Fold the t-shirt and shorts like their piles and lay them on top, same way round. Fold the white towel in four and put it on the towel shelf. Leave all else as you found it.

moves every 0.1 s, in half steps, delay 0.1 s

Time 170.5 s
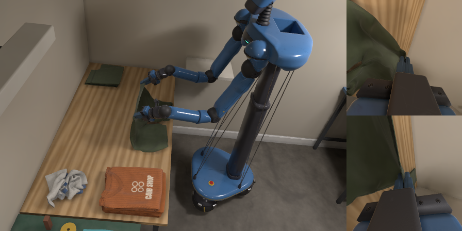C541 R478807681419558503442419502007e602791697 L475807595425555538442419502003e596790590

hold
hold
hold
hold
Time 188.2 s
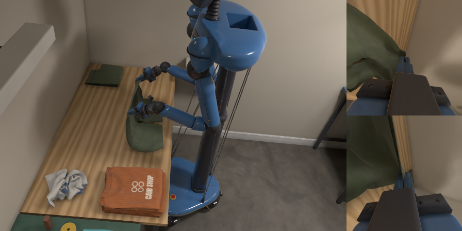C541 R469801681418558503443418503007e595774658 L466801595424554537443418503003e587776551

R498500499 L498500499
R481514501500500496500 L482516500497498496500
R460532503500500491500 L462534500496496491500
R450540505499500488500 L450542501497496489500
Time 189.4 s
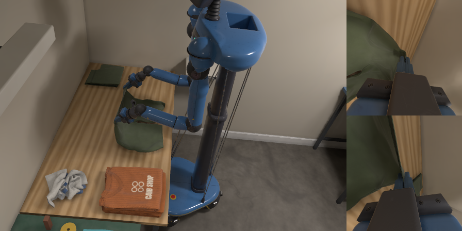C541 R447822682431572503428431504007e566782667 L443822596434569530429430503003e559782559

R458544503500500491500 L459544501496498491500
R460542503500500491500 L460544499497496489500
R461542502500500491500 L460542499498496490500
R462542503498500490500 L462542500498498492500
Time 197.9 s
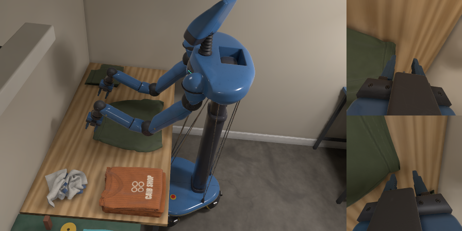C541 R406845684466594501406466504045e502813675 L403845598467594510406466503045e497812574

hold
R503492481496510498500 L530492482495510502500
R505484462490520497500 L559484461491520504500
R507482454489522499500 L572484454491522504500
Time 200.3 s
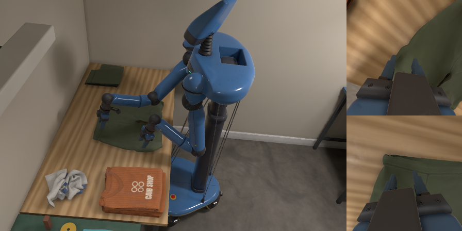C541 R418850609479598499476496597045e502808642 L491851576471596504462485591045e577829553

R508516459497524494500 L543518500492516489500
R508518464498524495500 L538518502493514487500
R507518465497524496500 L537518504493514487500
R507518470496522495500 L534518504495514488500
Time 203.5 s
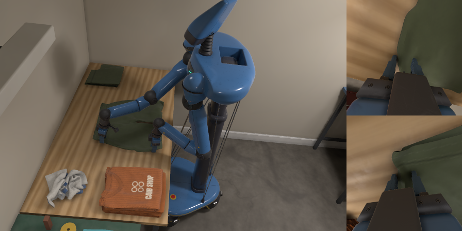C541 R422866595488599502514500599035e497799633 L506866581490599500483499599035e581827546

R500506504500500500494 L499508502498500499494
R501506507 L498508504
R502506505498500499494 L498508504497500501495
R501506507 L497508505
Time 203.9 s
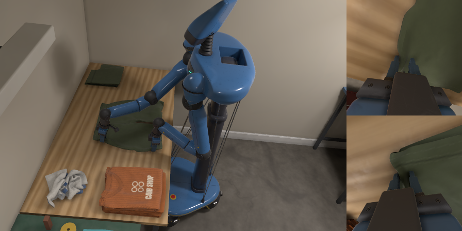C541 R422866595488599502514500599024e498800634 L506866582490599500483499599025e581827546

R501506507500500500495 L498508504498500499494
R501506507 L499508506
R501506507500500500494 L500508504498500499495
R502506510 L499508506
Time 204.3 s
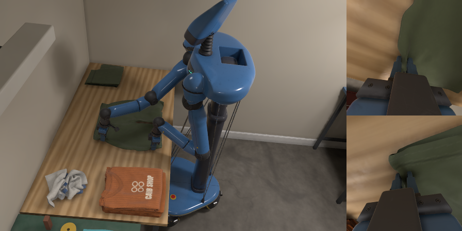C541 R422866596488599502514500599013e498801634 L506866583490599499483499599014e580827546

R502506510500500500493 L499508506498500499493
R502506510500500500493 L499508506498500499493
R500506509 L499508506498500499495
R502506510 L498508508500500500495
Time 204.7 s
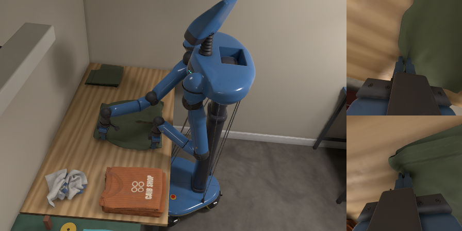C541 R422866598488599501514500599004e499803636 L506866584490599498483500599009e578828546

R501506512 L498508508
R502506510
L498508504
hold
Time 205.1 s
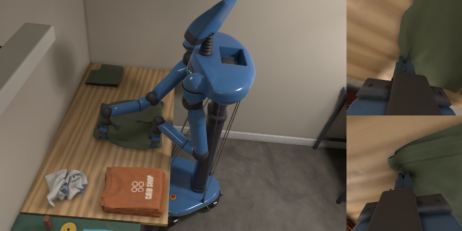C541 R423866599488599501514501599004e500804637 L506866585490599499483500599009e577828546

hold
hold
R501496507497498505500 L499496506501502503500
R501486512492494511500 L501484512502504505500
R499480515488492514500 L500476516501504507500
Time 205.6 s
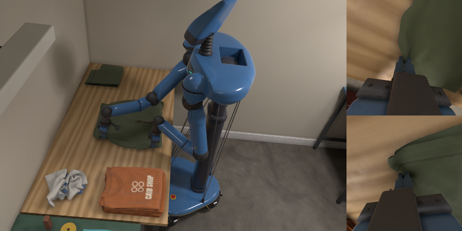C541 R423866600485599499513503599004e503808639 L505865586489599499484499599008e577828545

R500478516488492514500 L501474519501504507500
R502482517488492514500 L502478522503504506500
R501484519485492515500 L501482523503506506500
R498484521484492514500 L498482529502506505500
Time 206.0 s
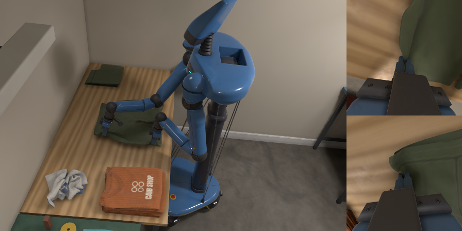C541 R423862603476596490506512599004e508814644 L506861590484599501487497599008e575828544

R497486523482492513500 L500482534502504505500
R498488526482490513500 L500486538502504505500
R498488529484490514500 L499488540503504504500
R497488532484492514500 L500490543503504504500
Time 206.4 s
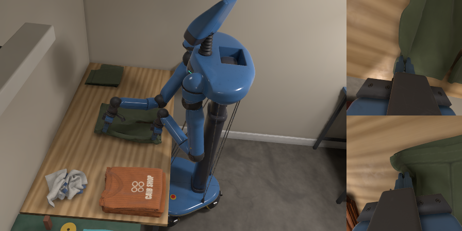C541 R422858608467591475498525597004e515820651 L506857597480598503491495600007e570829543

R497490530484492512500 L499492540502504505500
R499494520 L500494525
R499498506496498503500 L500498509502502501500
hold
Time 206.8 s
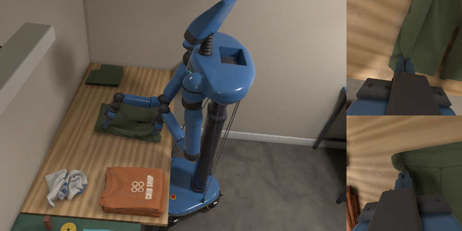C541 R422856614462585464490535593004e520823657 L506855605477597504494494600007e565830546

R501500498
hold
hold
R500498500 L502498501
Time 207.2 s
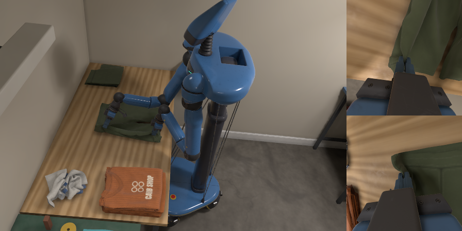C541 R422856614461585464489535593004e520823657 L505855605477597505494493600007e565830546

R500490500e500490500 L500488500e499490502
R500474500e500472500 L500474500e499474502
R500458500e498460499 L500460500e499462502
R500448500e498458499 L502450501e496460503
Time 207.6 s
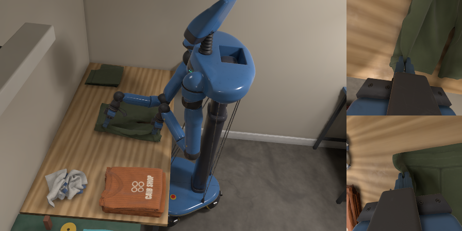C541 R422853614461585464490535593004e520821657 L505852605477597505494493600007e565828546

R502452501e498460499 L500452500e496460503
R500458500e500460500 L500458500e499460502
R500460500e500460500 L500460500e500460500
R500464500e500460500 L500464500e501460498
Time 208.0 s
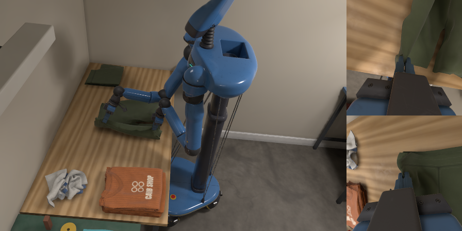C541 R422843614461585464490535593004e519811657 L506842605477597505495493600007e565819546

R500476500e502464501 L500476500e503462495
hold
hold
hold
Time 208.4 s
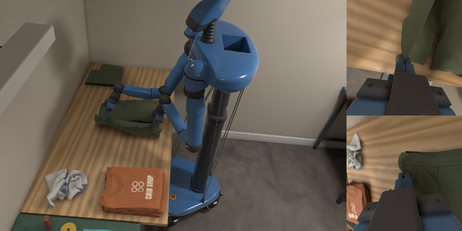C541 R422838614461585464490535593004e520805657 L505837606477597505494493600007e565812546

hold
hold
hold
B500495500
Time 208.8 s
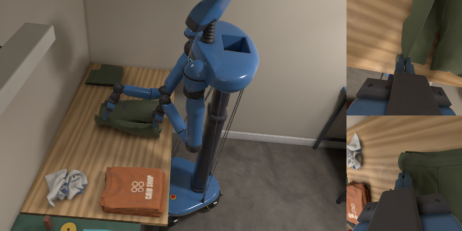C541 R422837614461585464490535593004e520805657 L505837606477597505495493600007e565812546

B500485500
B500473501
B500462501
B500454501
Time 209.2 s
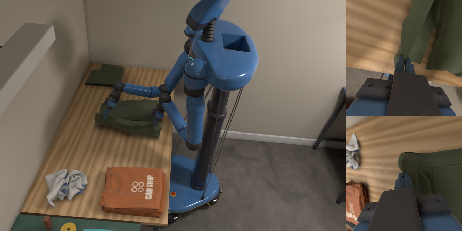C541 R422837624461585464489535593004e520805668 L506837615477597506494493600007e566812557

B500449501
B500447501
B500449501
B500454501
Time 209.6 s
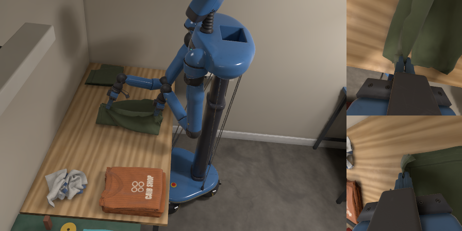C541 R423837645461585463489535593004e521805685 L507837637477597505494493600007e567812574

B499462500
B499471500
B500483500
hold
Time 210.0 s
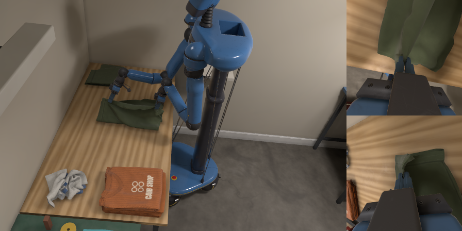C541 R424837661461585463489536593004e522805703 L508837653477597505494494600007e568812592

hold
hold
hold
hold
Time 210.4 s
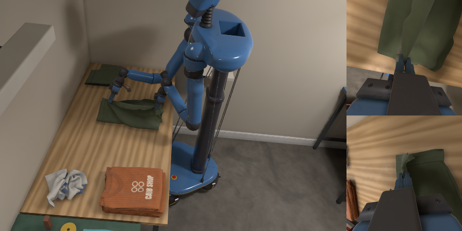C541 R424837660462585464489535593004e521805704 L507837652477597505494493600007e568812593

hold
hold
hold
hold
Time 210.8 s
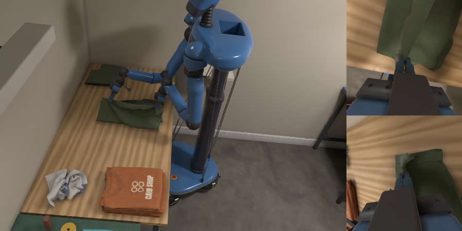C541 R424837661461585463489535593004e521805704 L508837653477597505494493600007e568812593

hold
hold
hold
hold
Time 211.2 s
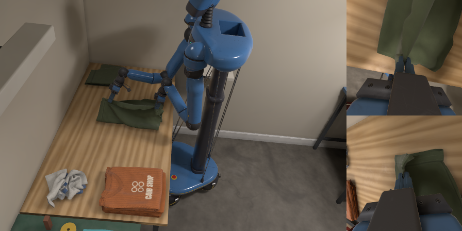C541 R424837660461585463489535593004e521805704 L507837652477597505494493600007e568812593

hold
hold
hold
hold
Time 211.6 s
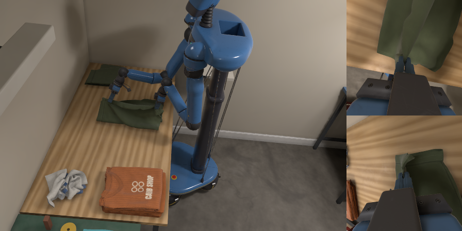C541 R424837660461585463489535593004e521805704 L507837652477597505494493600007e568812593

hold
hold
hold
hold
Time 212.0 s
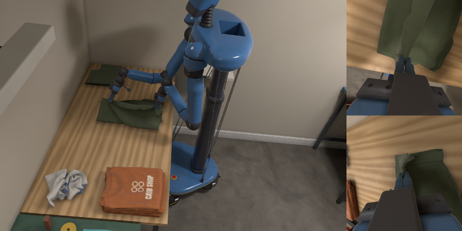C541 R424837661461585463489535593004e521805704 L507837652477597505494493600007e568812593

hold
hold
hold
hold
hold
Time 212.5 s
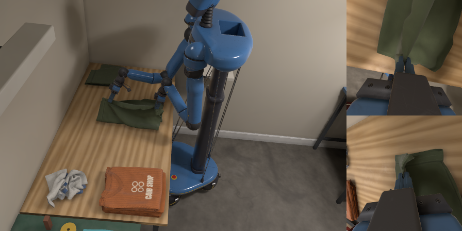C541 R424837661461585463489535593004e521805704 L507837652477597505494493600007e568812593

hold
hold
hold
hold
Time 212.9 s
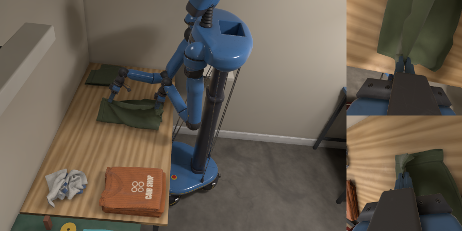C541 R424837661461585463489535593004e521805704 L507837652477597505494493600007e568812593

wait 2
R501500498 L501500498 B500499500
R500500496 L500500496 B500498500
R500500496 L500498496 B500497500
R499498493 L499498493 B500496500
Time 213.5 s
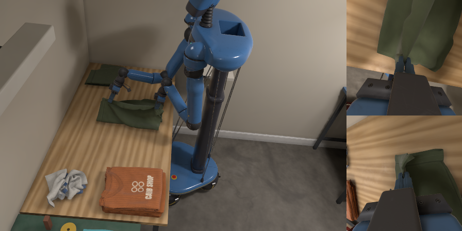C541 R424838660461585464489535593004e521805704 L507837652477597505494493600007e568812593

R498498490 L498500490 B499495500
R498498487 L499500488 B499493500
R500498484 L500498484 B500492500
R500498484 L500498484 B500491500
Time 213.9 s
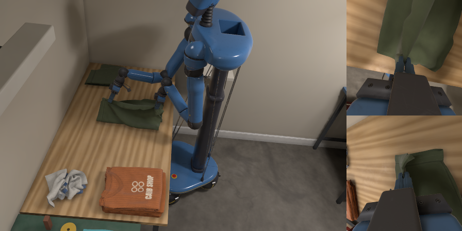C541 R424837660461585464489535593004e521804706 L508837652477597505494493600007e570811595

R499500481 L499500481 B499490500
R498500478 L498500478 B499489500
R499498477 L499498477 B499489500
R498498474 L498498474 B499488499
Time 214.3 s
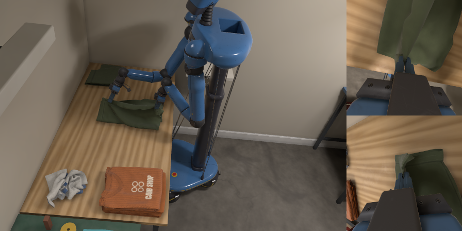C541 R424837660461585464489535593004e520803708 L507837652477597505494493600007e574810598

R498500474 L499500472 B499487499
R496498473 L498500474 B500486500
R497498471 L497500471 B500485500
R497500471 L495500470 B499484500
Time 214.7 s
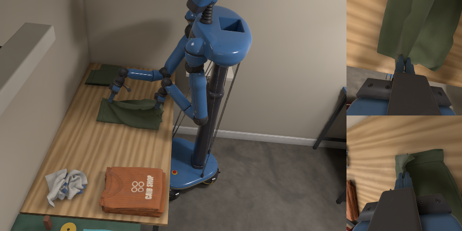C541 R424837660461585464489535593004e519802712 L507837652477597505494493600007e580809604

R498500470 L498498470 B499484500
R499498468 L499498468 B499484500
R497498467 L497500467 B499484500
R497498467 L497500467 B499484500
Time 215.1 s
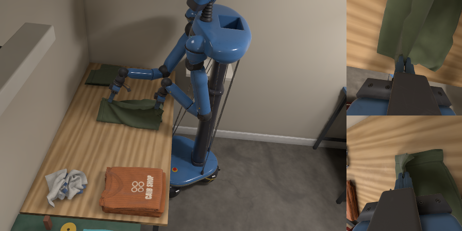C541 R424838660461585464489535593004e518800716 L507837652477597505494493600007e587807614

R496498469 L497500467 B499484500
R496500469 L496498469 B499483500
R497498467 L498498470 B499483500
R498498470 L498500470 B499484500
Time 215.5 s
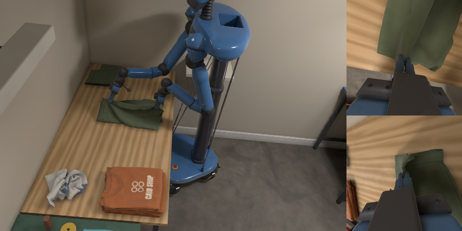C541 R424837660461585464489535593004e517798719 L507836652477597505494493600007e591807622

R498500470 L498500470 B499485500
R498498470 L498500470 B499485500
R497498471 L497500471 B499486500
R496498473 L497498471 B499486500
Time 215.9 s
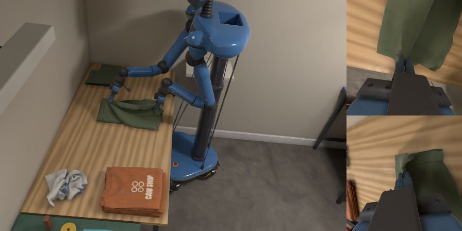C541 R424837661461585464489535593004e515795722 L507837653477597505494493600007e595806635

R498500474 L498498474 B499487499
R499500477 L499500477 B499487499
R499498477 L499500477 B499488500
R498498478 L498500478 B500489501
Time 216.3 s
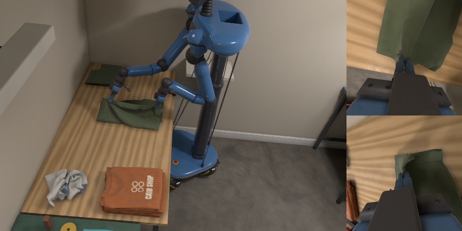C541 R424837661461585464489535593004e514792725 L508837653477597505494493600007e597806649

R499500481 L497500480 B500491500
R498500483 L498500483 B499492500
R499500486 L499500486 B499493500
R500498487 L500498487 B500494500
